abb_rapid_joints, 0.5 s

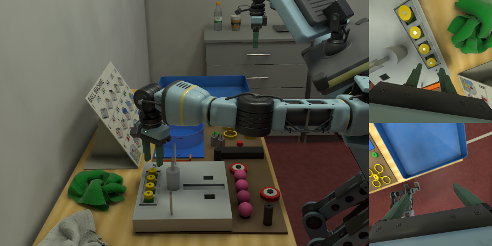R joints 39 119 8 103 122 -98 15, 380 -486 295, 0 0 -100, 0 -100 0, 110. L joints 128 24 -97 46 98 -91 -100, 686 277 110, 0 0 -100, 85 -52 0, 42. Torso joints 346. Base. Camera 408 1302 728, 15 -89 -42, -99 -16 -3
T_ROB_R: MoveAbsJ [39.1,118.6,8.0,103.0,121.7,-98.1,15.4], vmax, fine, tool0;
T_ROB_R: g_MoveTo 110.0;
T_ROB_L: MoveAbsJ [127.8,24.1,-97.4,45.9,97.5,-90.6,-100.0], vmax, fine, tool0;
T_ROB_L: g_MoveTo 41.9;
Set_torso [346.5];
Set_base [0.0,0.0,0.0];

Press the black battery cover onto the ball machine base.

T_ROB_L: MoveAbsJ [130.8,28.3,-97.1,70.2,98.9,-90.5,-96.6], vmax, fine, tool0;
T_ROB_L: g_MoveTo 54.6;
